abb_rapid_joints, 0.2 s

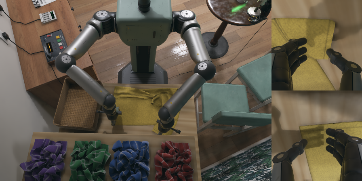R joints 104 30 -120 95 -67 11 -27, 549 -188 789, -2 0 -100, -100 0 2, 42, tips 0 -31 145, 23 29 147, 0 29 146, -23 29 147. L joints 101 14 -121 71 -68 19 -62, 620 131 789, -3 2 -100, 87 -50 -3, 44, tips 0 32 145, 23 -31 147, 0 -31 147, -23 -30 147. Torso joints 631. Base. Camera 852 -10 2008, -38 -3 -93, -2 100 -3
T_ROB_R: MoveAbsJ [103.8,30.4,-119.7,94.9,-67.1,10.8,-26.6], vmax, fine, tool0;
T_ROB_R: g_MoveTo 41.9;
T_ROB_R: Set_thumb [0.0,-30.5,144.8];
T_ROB_R: Set_index [23.0,28.8,146.5];
T_ROB_R: Set_middle [0.0,29.0,146.3];
T_ROB_R: Set_ring [-23.0,28.8,146.5];
T_ROB_L: MoveAbsJ [101.0,14.2,-120.9,71.5,-68.0,19.4,-62.2], vmax, fine, tool0;
T_ROB_L: g_MoveTo 44.4;
T_ROB_L: Set_thumb [0.0,31.6,144.7];
T_ROB_L: Set_index [23.0,-30.5,146.6];
T_ROB_L: Set_middle [0.0,-30.5,146.6];
T_ROB_L: Set_ring [-23.0,-29.9,146.5];
Set_torso [631.2];
Set_base [0.0,0.0,0.0];

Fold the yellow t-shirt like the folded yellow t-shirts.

T_ROB_R: MoveAbsJ [103.4,29.8,-119.8,93.2,-66.9,11.0,-27.5], vmax, fine, tool0;
T_ROB_R: g_MoveTo 42.3;
T_ROB_R: Set_thumb [0.0,-31.1,145.2];
T_ROB_R: Set_index [23.0,29.4,146.4];
T_ROB_R: Set_middle [0.0,29.1,146.2];
T_ROB_R: Set_ring [-23.0,29.4,146.4];
T_ROB_L: MoveAbsJ [100.6,13.0,-121.6,69.2,-67.4,19.7,-63.9], vmax, fine, tool0;
T_ROB_L: g_MoveTo 44.6;
T_ROB_L: Set_thumb [0.0,32.0,144.8];
T_ROB_L: Set_middle [0.0,-30.3,146.6];
T_ROB_L: Set_ring [-23.0,-29.6,146.5];
